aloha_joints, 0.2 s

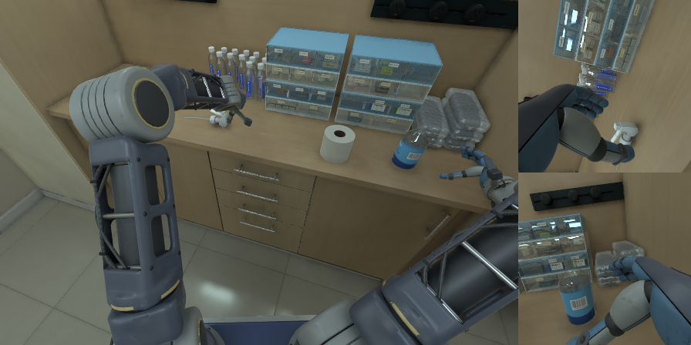R joints 66 42 4 99 103 60 -79, 636 -556 146, 73 51 -45, 65 -73 22, 81, tips 13 -19 98, 17 98 99, 3 99 100, -11 99 97. L joints 14 39 31 87 -81 16 41, 878 64 160, 34 25 -91, -87 45 -20, 62, tips 13 -2 104, 18 -77 105, 3 -77 105, -10 -77 102. Torso joints 498. Camera 143 -2 632, 69 -2 -72, -2 -100 0
[0.241, 0.673, 0.541, 1.521, -1.410, 0.284, 0.719, 0.77, 0.013, -0.002, 0.104, 0.018, -0.077, 0.105, 0.003, -0.077, 0.105, -0.010, -0.077, 0.102, 1.147, 0.737, 0.065, 1.723, 1.801, 1.046, -1.386, 1.00, 0.013, -0.019, 0.098, 0.017, 0.098, 0.099, 0.003, 0.099, 0.100, -0.011, 0.099, 0.097, 0.498]

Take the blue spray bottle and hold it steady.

[0.189, 0.787, 0.505, 1.354, -1.442, 0.310, 0.645, 0.77, 0.013, -0.002, 0.104, 0.018, -0.077, 0.105, 0.003, -0.078, 0.105, -0.010, -0.077, 0.102, 1.147, 0.806, 0.108, 1.698, 1.941, 1.041, -1.372, 1.00, 0.013, -0.019, 0.098, 0.017, 0.098, 0.099, 0.003, 0.099, 0.099, -0.011, 0.099, 0.097, 0.498]
